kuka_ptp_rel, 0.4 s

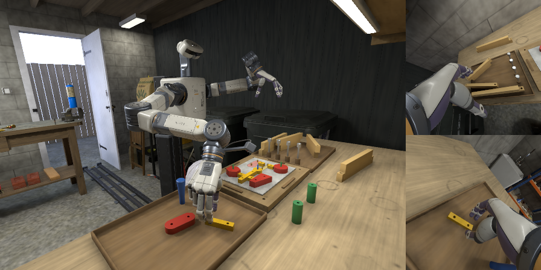R joints 51 75 -56 77 44 -83 92, 496 -672 45, 0 0 -100, 4 -100 0, 35, tips 15 22 125, 23 72 126, 6 71 125, -10 40 66, -21 39 60. L joints 97 25 -68 107 66 -105 73, 528 46 314, 0 0 -100, -100 0 0, 96, tips 15 12 123, 21 -106 124, 4 -106 125, -13 -107 122, -28 -104 102. Torso joints 687. Base. Camera 695 -1107 384, -43 87 -24, 90 44 -4

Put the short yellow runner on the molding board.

R: PTP_REL {A1 -1.62, A2 -0.99, A3 -0.47, A4 -1.08, A5 -0.59, A6 1.87, A7 1.24}
R: GRIP(19.7)
R: SET_thumb({thumb_x 0.1, thumb_y 6.0, thumb_z -0.4})
R: SET_index({index_x 0.0, index_y -8.0, index_z -0.3})
R: SET_middle({middle_x 0.0, middle_y -6.5, middle_z 0.1})
